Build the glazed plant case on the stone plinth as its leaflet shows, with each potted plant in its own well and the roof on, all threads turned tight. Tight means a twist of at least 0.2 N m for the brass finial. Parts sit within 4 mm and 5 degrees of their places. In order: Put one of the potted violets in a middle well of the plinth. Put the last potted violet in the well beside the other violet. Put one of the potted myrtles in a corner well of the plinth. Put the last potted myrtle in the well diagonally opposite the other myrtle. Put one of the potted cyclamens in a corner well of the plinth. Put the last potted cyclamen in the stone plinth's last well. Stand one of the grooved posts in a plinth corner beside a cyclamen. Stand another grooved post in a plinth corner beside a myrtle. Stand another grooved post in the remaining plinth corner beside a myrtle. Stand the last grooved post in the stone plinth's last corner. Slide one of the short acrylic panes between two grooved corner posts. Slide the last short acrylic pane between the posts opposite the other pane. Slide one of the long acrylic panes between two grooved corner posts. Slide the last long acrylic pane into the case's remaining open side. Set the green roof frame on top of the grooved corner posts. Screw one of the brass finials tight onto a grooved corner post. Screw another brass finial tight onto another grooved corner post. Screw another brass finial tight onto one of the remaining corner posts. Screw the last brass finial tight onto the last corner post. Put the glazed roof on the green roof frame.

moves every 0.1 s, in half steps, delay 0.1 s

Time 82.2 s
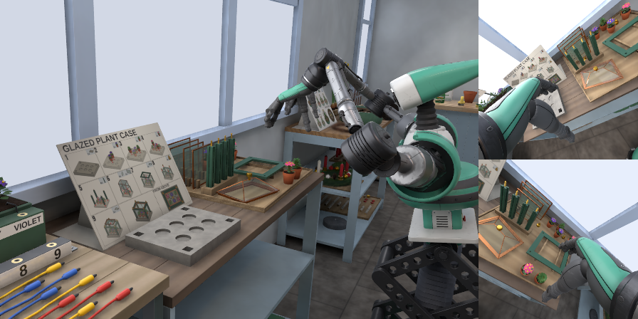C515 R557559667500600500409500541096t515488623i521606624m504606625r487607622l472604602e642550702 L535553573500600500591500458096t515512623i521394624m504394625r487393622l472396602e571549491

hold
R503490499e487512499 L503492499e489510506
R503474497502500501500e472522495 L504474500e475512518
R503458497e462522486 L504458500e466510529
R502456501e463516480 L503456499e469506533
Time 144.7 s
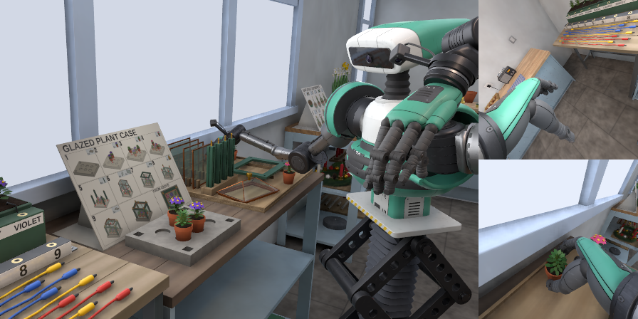C515 R468620720447583517505483598055t515512625i524582626m506582626r490540566l478539560e559593634 L555538402500600500581500559096t515512623i521394624m504394625r487393622l472396602e651527422

Rt500504500i500495500m500495500
Rt500504500i500495500m500495500
Rt500504500i500495500m500495500
Rt500500499i500499500m500499500
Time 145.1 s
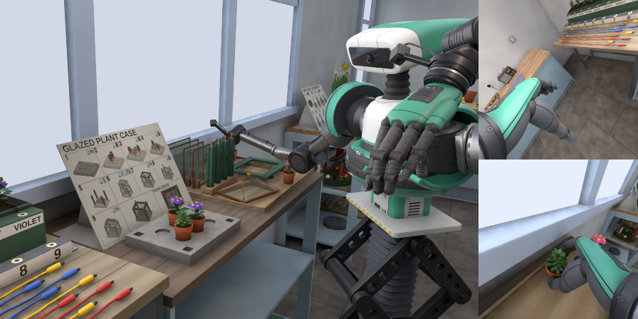C515 R468620720447583517505483598046t515515625i524576626m506576626r490540566l478539560e559593634 L555538402500600500581500559096t515512623i521394624m504394625r487393622l472396602e651527422

Rt500506499i500498499m500498499l500500499
Rt501512498i499495499m500495498r500500497l501500497
Rt501516498i499493499m500493498
Rt501514498r500500497l501501497
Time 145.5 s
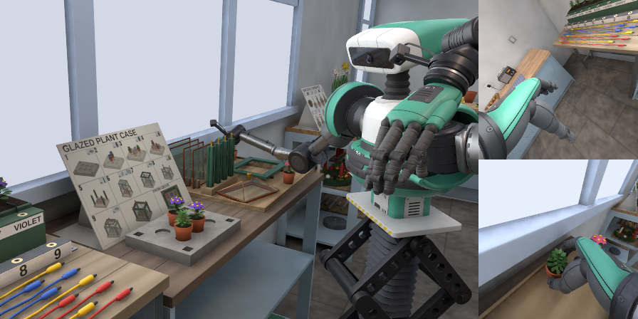C515 R468620720447583517505483598044t515516624i524576625m506575625r490540564l479539558e559593634 L555538402500600500581500559096t515512623i521394624m504394625r487393622l472396602e651527422

Rt501514498i499492499m500492498r500500497l501500497
Rr500500497l500500498
Rr500500497l500500498
hold
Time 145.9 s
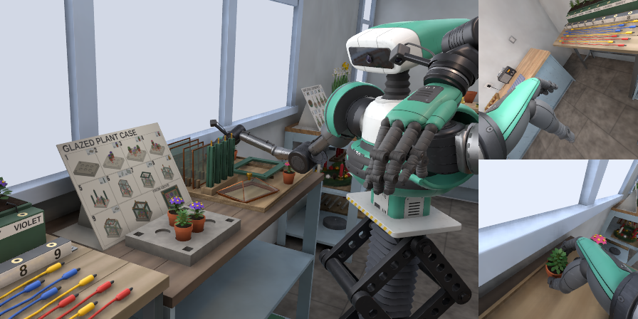C515 R468620720447583517505483598043t515517624i523575625m507575625r490540560l479540554e559593634 L555538402500600500581500559096t515512623i521394624m504394625r487393622l472396602e651527422

Rr500501497l500501498
R506490500e510498506
R515476500
R526460500r499501499l500501498
R531452498
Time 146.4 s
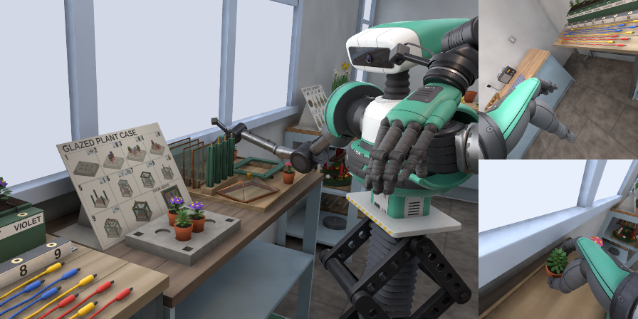C515 R470617721447583518505483598043t515517624i523575625m507574625r490541557l479541552e560593635 L555538402500600500581500559096t515512623i521394624m504394625r487393622l472396602e651527422

R534446497
R536446498r500501499
R531450498
R522458498
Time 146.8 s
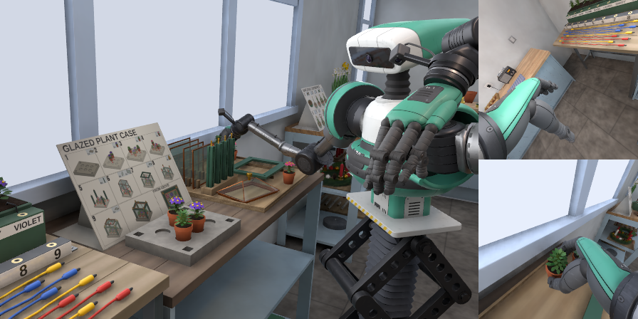C515 R477607720447583518506483598043t515517624i523575625m507574625r490542556l478541551e565595636 L555538402500600500581500559096t515512623i521394624m504394625r487393622l472396602e651527422

R512464488500496500500
R501472472500490500500
R493470449500484500500
R487464427500478500500e519510497
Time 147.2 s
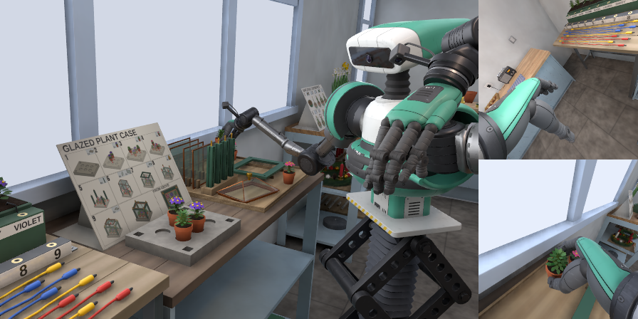C515 R479600716446583515501482598043t515517624i523575625m507574625r490542556l478541551e568595636 L555538402500600500581500559096t515512623i521394624m504394625r487393622l472396602e651527422

R485454411500472500500
R482450404500470500500
R483448400498468499500
R481450399498468499500
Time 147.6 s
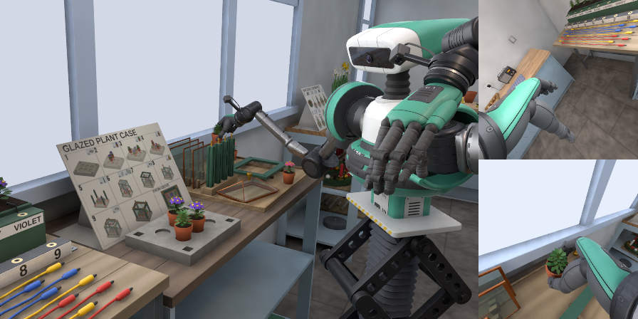C515 R476591699444582506484482597043t515517624i523575625m507574625r490542556l478541551e571598635 L556538402500600500581500559096t515512623i521394624m504394625r487393622l472396602e651527422

R481450399498468499500e503498503
R480450398500468500500
R480456396500466500500
R480470392498466499500
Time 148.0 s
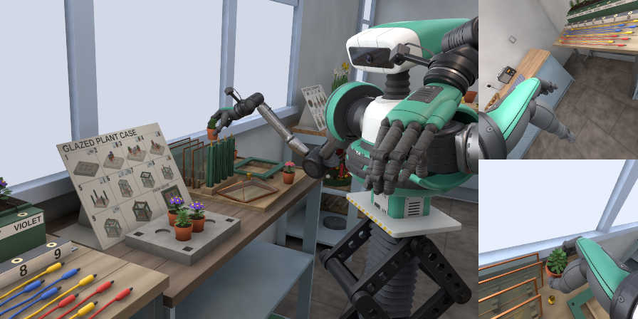C515 R472581678444583494463482591043t515517624i523575625m507574625r490542556l478541551e572598635 L555538402500600500581500559096t515512623i521394624m504394625r487393622l472396602e651527422

R479482389498466499500
R478492387498464499500
R478498387500464500500e498504495
R480498388499464502500e497502497
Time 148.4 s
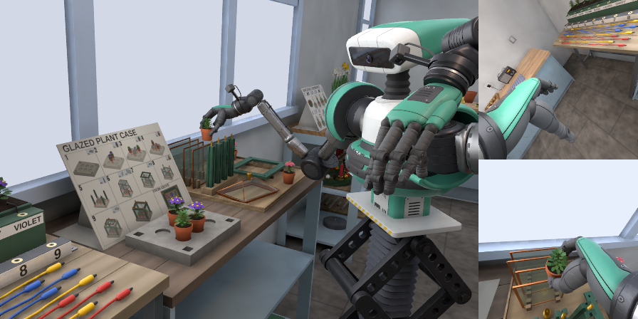C515 R468578655447583480443483580043t515517624i523575625m507574625r490542556l478541551e570599634 L555538402500600500581500559096t515512623i521394624m504394625r487393622l472396602e651527422

R479500389499466502500
R479504389498466499500
R477512389498466499500
R479520389498464499500
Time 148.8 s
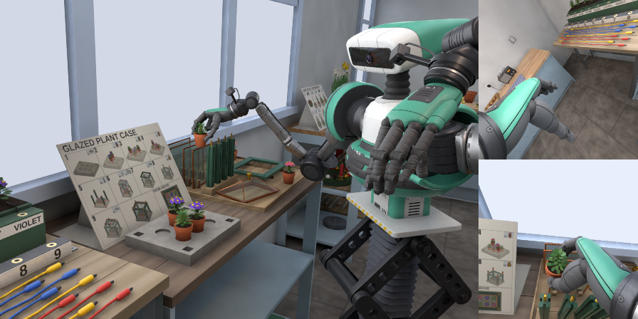C515 R463579633453583469426483565043t515517624i523575625m507574625r490542556l478541551e569599633 L556538402500600500581500559096t515512623i521394624m504394625r487393622l472396602e651527422

R480530392500466500500
R483536395499466502500
R489540396499468502500
R496544396497468501500
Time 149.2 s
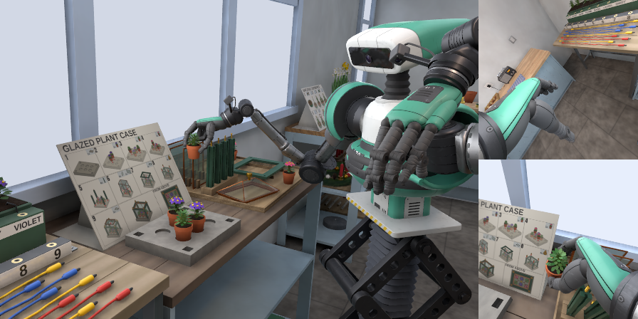C515 R460585610462583458413482546043t515517624i523575625m507574625r490542556l478541551e567601630 L555538402500600500581500559096t515512623i521394624m504394625r487393622l472396602e651527422

R502546397498468499500
R506550396500468500500
R508550397500470500500
R510552398500470500500
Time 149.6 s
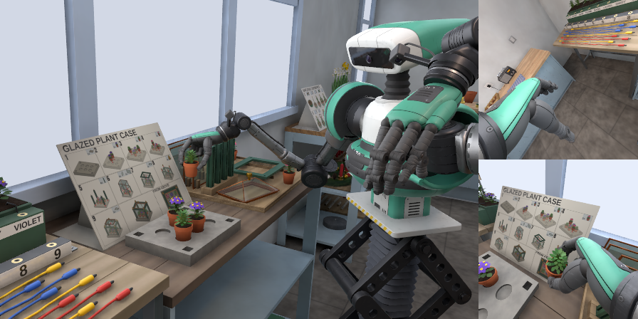C515 R461594589472583451405482526043t515517624i523575625m507574625r490542556l478541551e567604626 L555538402500600500581500559096t515512623i521394624m504394625r487393622l472396602e651527422

R510550398498470499500
R508550397499470502500
R508546404499472502500
R508542414500474500500
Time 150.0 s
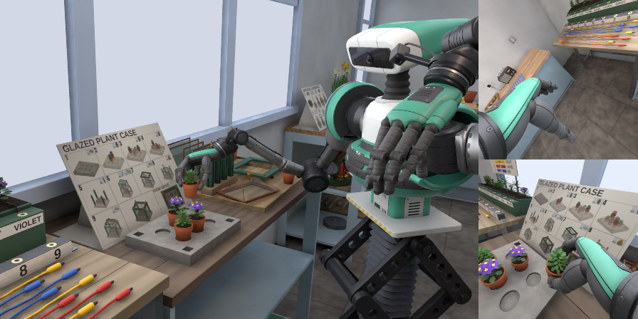C515 R463604568482582446402482505043t515517624i523575625m507574625r490542556l478541551e567606621 L555538402500600500581500559096t515512623i521394624m504394625r487393622l472396602e651527422

R505534435498480499500
R502526458498488499500
R502518479500494500500
hold
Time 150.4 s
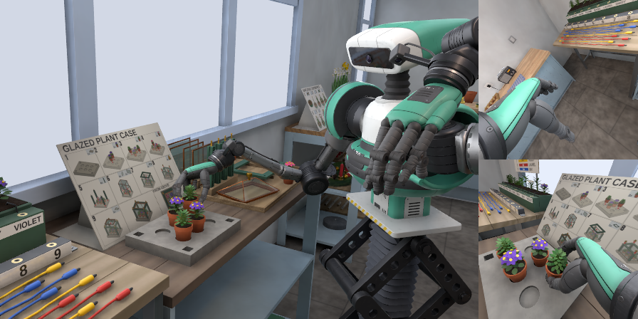C515 R464611556489582444402483494043t515517624i523575625m507574625r490542556l478541551e565607618 L555538402500600500581500559096t515512623i521394624m504394625r487393622l472396602e651527422

hold
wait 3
R500502500
R500506500
R500512500
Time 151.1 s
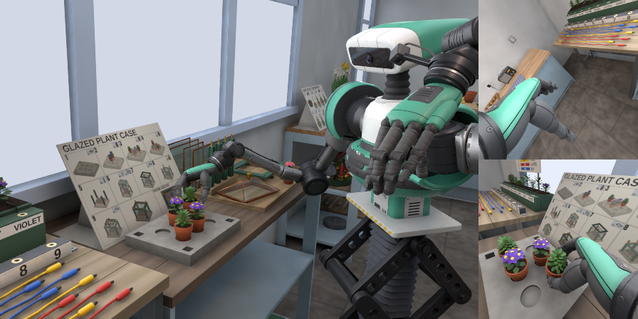C515 R464612556489582444402482493043t515517624i523575625m507574625r490542556l478541551e565607617 L555538402500600500581500559096t515512623i521394624m504394625r487393622l472396602e651527422

R499512502
R499512502
R500510500
R500510500
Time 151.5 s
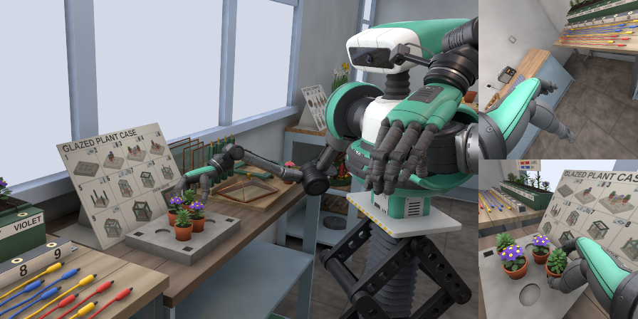C515 R464614556489582444402482493043t515517624i523575625m507574625r490542556l478541551e566608617 L555538402500600500581500559096t515512623i521394624m504394625r487393622l472396602e651527422

hold
hold
hold
Rt501509499i500495499m499496499
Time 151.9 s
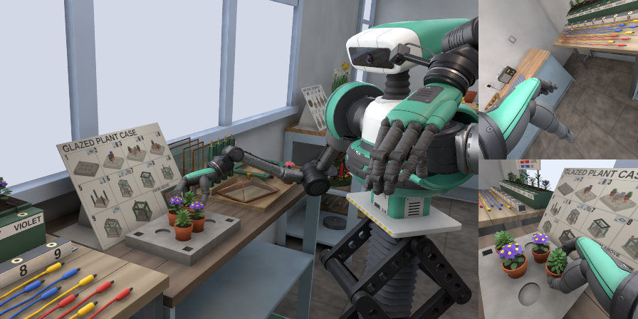C515 R464615556489582444402482493043t515517624i523575625m507575625r490542556l478541551e566608617 L555538402500600500581500559096t515512623i521394624m504394625r487393622l472396602e651527422

R500496500t500501500i500499500m500499500
Rt500499500i500501500m500501500
Rt500499500i500501500m500501500
Rt500499500i500502500m500502500
Rt500498500i500503500m500503500
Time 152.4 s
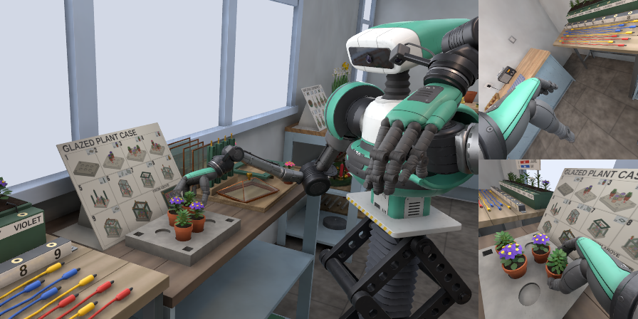C515 R464615556489582444402482493047t515515624i524577625m506576625r490542556l478541551e566608617 L555538402500600500581500559096t515512623i521394624m504394625r487393622l472396602e651527422

Rt500494500i500506500m500507500r500499502l500499501
Rt500495500r500499504l500499503
Rt500498500l501498506
Rr500499506
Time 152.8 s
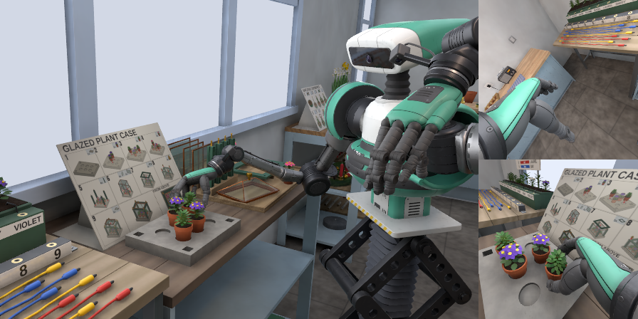C515 R464615556489582444402482493058t515510624i524583625m506583625r490541559l478540553e566608617 L555538402500600500581500559096t515512623i521394624m504394625r487393622l472396602e651527422

R500490500l500500503
R502470501r500499505l500500503
R504450502r500500502l500500502
R504436506r500500502
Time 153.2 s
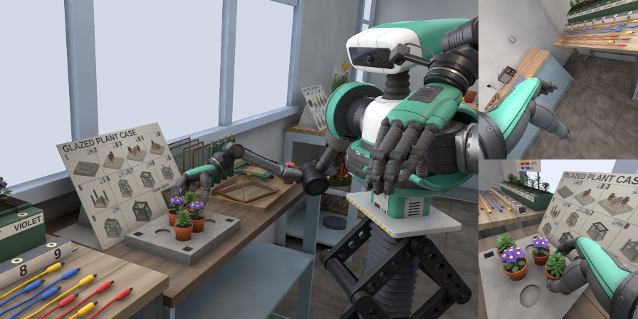C515 R464611556489582444402482493058t515510624i524583625m506583625r490540565l478539558e565608617 L555538402500600500581500559096t515512623i521394624m504394625r487393622l472396602e651527422

R510438517503498499500l501500501
R518452534504498500500
R532474554509496499500
R543490574511496500500
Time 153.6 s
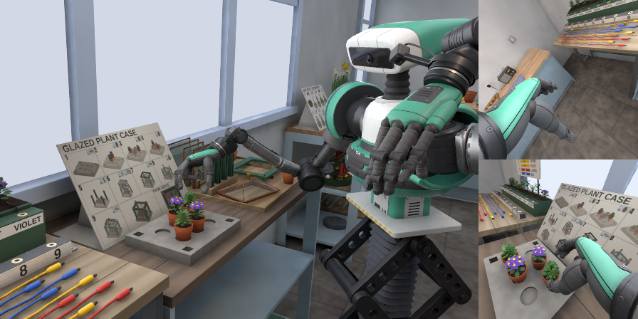C515 R466601560490583446402482492058t515510624i524583625m506583625r490540566l479539559e562605620 L555538402500600500581500559096t515512623i521394624m504394625r487393622l472396602e651527422

R550498588512496498500
R554500594512496498500
R554500594514494497500
R553500596514494497500
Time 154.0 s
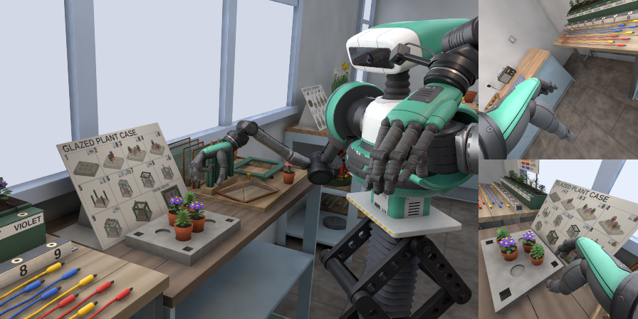C515 R477600578491588453402483488058t515510624i524583625m506583625r490540566l479539559e573602630 L556538402500600500581500559096t515512623i521394624m504394625r487393622l472396602e651527422

R553502596514494497500
R555502597513494499500
R558502596514494497500
R558500594514496497500
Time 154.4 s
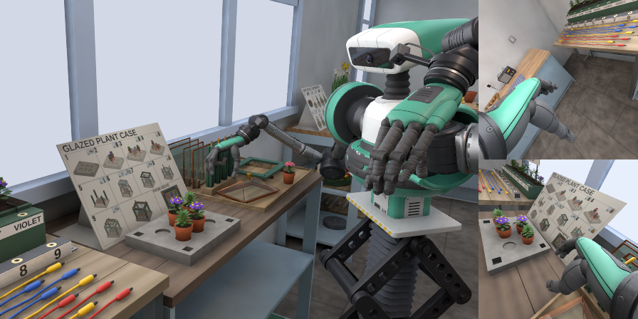C515 R488600598493592461403485483058t515510624i524583625m506583625r490540566l479539559e586599636 L555538402500600500581500559096t515512623i521394624m504394625r487393622l472396602e651527422

R561500593514496497500
R564502592514496497500
R567502589514494497500
R570502588514494497500
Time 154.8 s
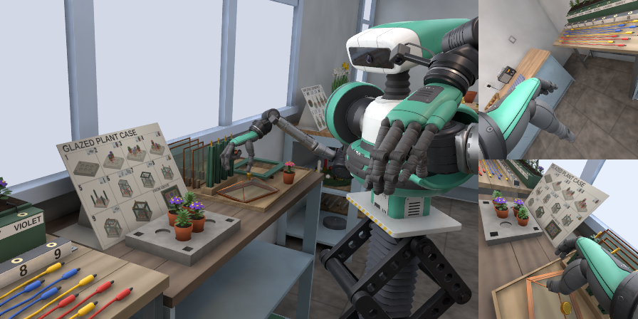C515 R500601616495595470403488480058t515510624i524583625m506583625r490540566l479539559e598597637 L555538402500600500581500559096t515512623i521394624m504394625r487393622l472396602e651527422

R573502585514494497500
R576504582514496497500
R579504581514496497500
R582504580514496497500
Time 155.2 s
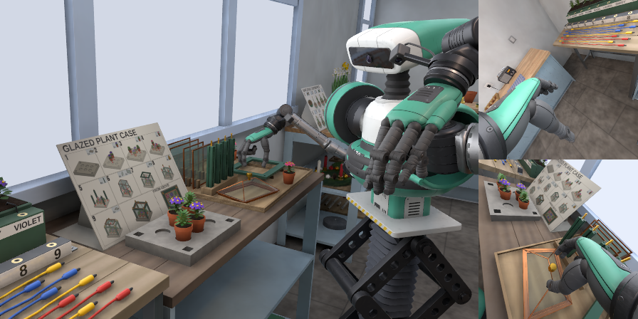C515 R515601633497598479403491475058t515510624i524583625m506583625r490540566l479539559e608596634 L555538402500600500581500559096t515512623i521394624m504394625r487393622l472396602e651527422

R582502580514494497500
R580502579514494497500
R580504579514496497500
R580504579512496496500
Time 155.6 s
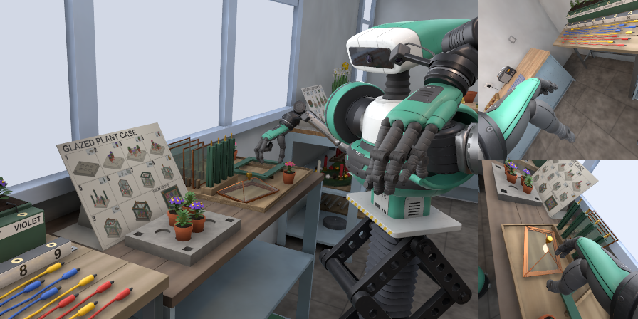C515 R531601649498599489404495471058t515510624i524583625m506583625r490540566l479539559e617595630 L556538402500600500581500559096t515512623i521394624m504394625r487393622l472396602e651527422

R577504575512496498500
R573502569512496498500
R560502558510498498500
R543500542508498497500
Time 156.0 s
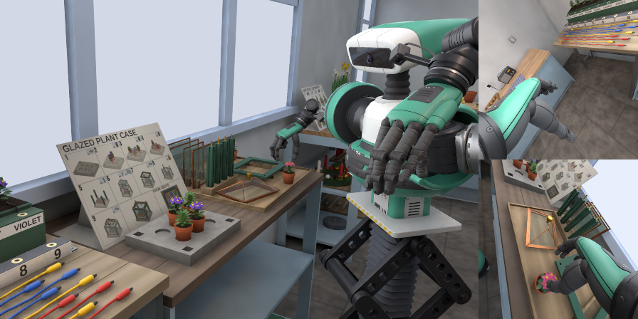C515 R547602663499600497405498469058t515510624i524583625m506583625r490540566l479539559e623593628 L556538402500600500581500559096t515512623i521394624m504394625r487393622l472396602e651527422

R524502525505498498500
hold
hold
hold
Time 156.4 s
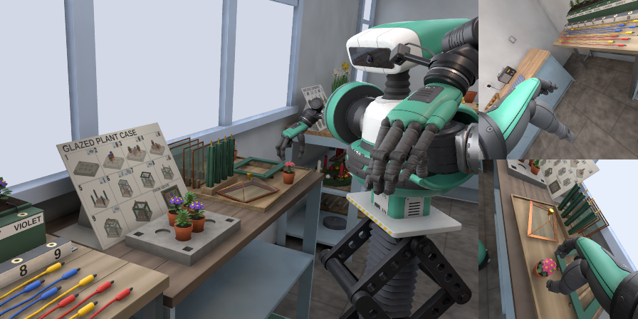C515 R551602668500600500405500467058t515510624i524583625m506583625r490540566l479539559e625591628 L556538402500600500581500559096t515512623i521394624m504394625r487393622l472396602e651527422

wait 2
R497512497
R493528495
R492544492
R493552495
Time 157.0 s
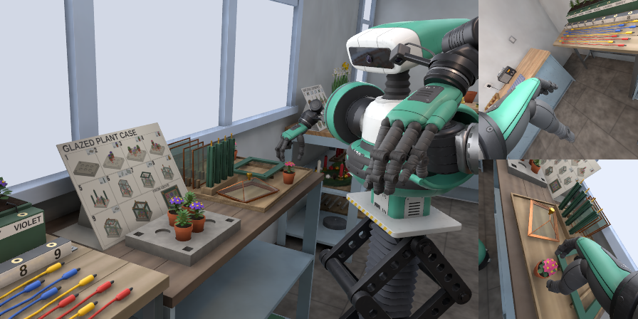C515 R551604667500600500405500468058t515510624i524583625m506583625r490540566l479539559e625592627 L556538402500600500581500559096t515512623i521394624m504394625r487393622l472396602e651527422

R495554496
R498550499
R500540500
R500530500
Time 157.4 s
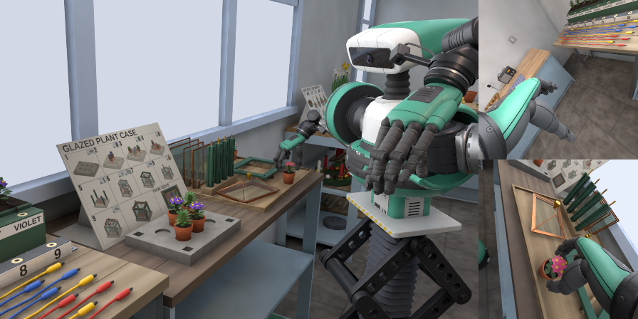C515 R550615666500600500405500467058t515510624i524583625m506583625r490540566l479539559e626595623 L556538402500600500581500559096t515512623i521394624m504394625r487393622l472396602e651527422

R500516500
hold
hold
hold
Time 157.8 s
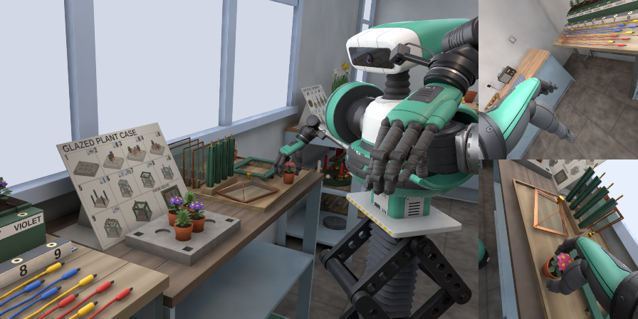C515 R550619666500600500405500467058t515510624i524583625m506583625r490540566l479539559e626595621 L556538402500600500581500559096t515512623i521394624m504394625r487393622l472396602e651527422

hold
Rt500506500i500495500m500495500
hold
Ri500495500m500495500
Rt500504500i500495500m500495500
Rt500504500i500495500m500495500
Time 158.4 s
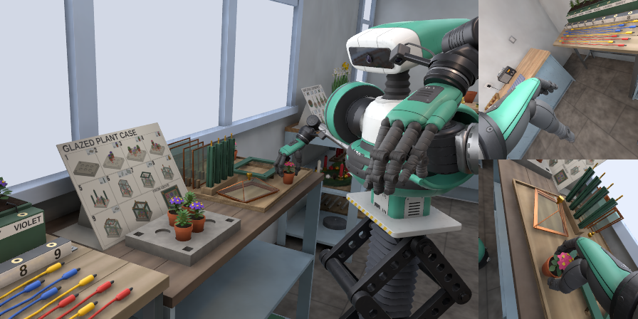C515 R550619666500600500405500467048t515515624i524578625m506578625r490540566l479539559e626595621 L556538402500600500581500559096t515512623i521394624m504394625r487393622l472396602e651527422

Rt500499500i500501500m500495500
Rt501503500i500499500m500499500
Rt501510499i499496499m500497499r500500498l500500498
Rt501516498i499493499m500495498r500500497
Ri499493499m500494498r500500497l500500497
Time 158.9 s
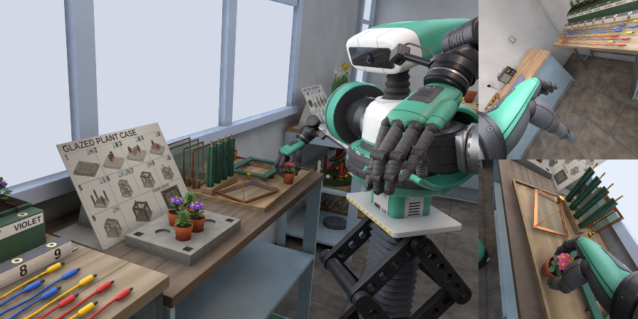C515 R550619666500600500405500467045t515516624i524576625m506576626r490540566l479539559e626595621 L556538402500600500581500559096t515512623i521394624m504394625r487393622l472396602e651527422

Rt501515498i499492499m500492498r500500497
Rr500500497l501501498
Rr500500497l501501498
Rr500500497l500501498
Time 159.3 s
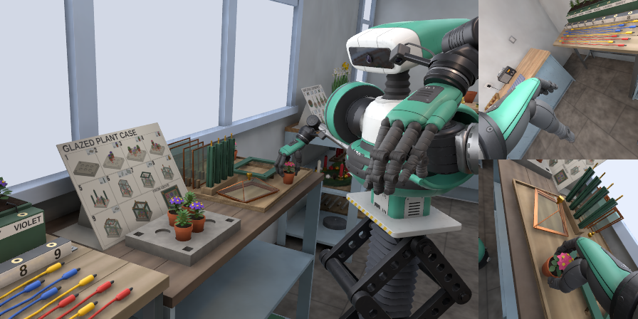C515 R550619666500600500405500467044t515517624i524576625m506575625r490540562l479540556e626595621 L556538402500600500581500559096t515512623i521394624m504394625r487393622l472396602e651527422

hold
Rm500493498r500501497l500500498
Re490512494
Rl500501498e477524488
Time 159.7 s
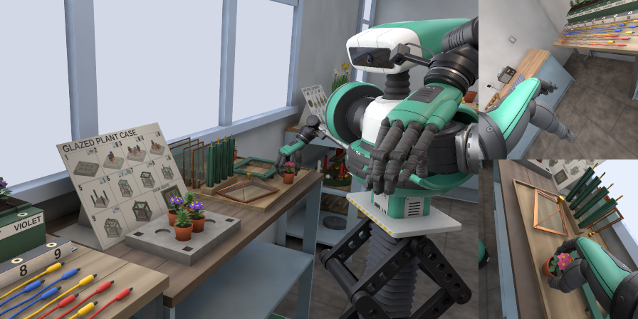C515 R550619666500600500405500467044t515517624i524576625m506575625r490541558l479540553e626595621 L556538402500600500581500559096t515512623i521394624m504394625r487393622l472396602e651527422

Rr499501499e468530484
R500486500
R498468499
R491456490t500515497r500501499e510482522
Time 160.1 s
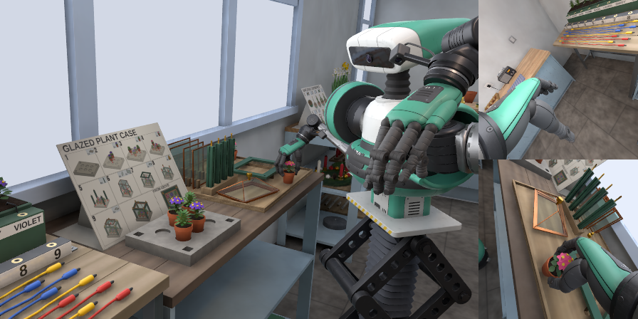C515 R550617666500600500405500467044t515517624i524576625m506575625r490542557l478541551e621600619 L555538402500600500581500559096t515512623i521394624m504394625r487393622l472396602e651527422

R480456476e513480521
R464458457
R447458439
R436458424
